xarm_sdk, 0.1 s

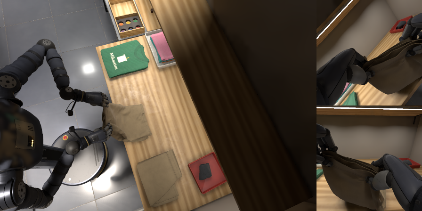R 435 28 1013, 48 58 -66, 87 -25 42, 0, tips 13 44 122, 22 57 125, 3 58 125, -12 51 121, -27 53 109. L 449 142 1054, 38 -5 -92, -87 31 -38, 0, tips 18 -43 123, 20 -58 126, 3 -52 124, -13 -49 122, -27 -51 109. Base. Camera 594 -261 2136, 15 29 -95, 97 -25 7
right.set_servo_cartesian([435.1, 28.1, 1012.9, 147.6, -38.8, 95.5])
right.set_gripper_position(0)
right.move_thumb(13.4, 44.2, 122.1)
right.move_index(22.4, 56.5, 125.3)
right.move_middle(3.4, 57.6, 125.5)
right.move_ring(-12.3, 50.9, 121.4)
right.move_little(-27.2, 52.8, 109.3)
left.set_servo_cartesian([448.9, 142.4, 1053.9, -157.6, 4.4, -108.0])
left.set_gripper_position(0)
left.move_thumb(18.1, -42.6, 123.0)
left.move_index(20.4, -58.4, 126.3)
left.move_middle(3.1, -52.1, 124.5)
left.move_ring(-12.6, -48.7, 122.0)
left.move_little(-27.5, -50.7, 109.2)
base.move(0.0, 0.0, 0.0)

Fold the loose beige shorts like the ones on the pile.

right.set_servo_cartesian([435.4, 27.3, 1013.1, 147.9, -38.7, 95.5])
right.move_thumb(20.6, 77.8, 101.2)
right.move_index(19.3, 33.6, 114.1)
right.move_middle(4.6, 44.8, 119.7)
right.move_ring(-12.2, 51.4, 121.1)
right.move_little(-27.3, 52.8, 109.3)
left.set_servo_cartesian([448.1, 143.8, 1054.8, -157.7, 4.2, -107.7])
left.move_thumb(21.3, -78.2, 100.9)
left.move_index(19.5, -31.5, 113.6)
left.move_middle(4.6, -43.3, 119.6)
left.move_ring(-12.6, -48.6, 121.9)
left.move_little(-27.1, -51.4, 109.2)
base.move(-0.3, 0.0, 0.0)
